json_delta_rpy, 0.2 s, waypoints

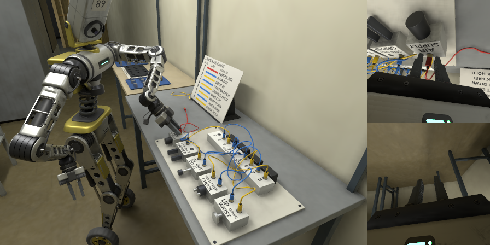R 45 -347 705, 38 -44 -81, 76 65 0, 26. L 479 -122 948, 66 -3 -75, 4 100 0, 26. Base. Camera 603 -1008 1491, -10 87 -49, 99 11 0

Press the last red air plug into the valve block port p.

{"right": {"position": {"x": -0.1, "y": 0.0, "z": -0.1}}, "left": {"position": {"x": -7.2, "y": 1.2, "z": 11.0}, "rotation": {"roll": 0.0, "pitch": 0.1, "yaw": 0.0}}, "base": {"forward": 0.0, "left": 0.1, "turn_left": 0.0}}
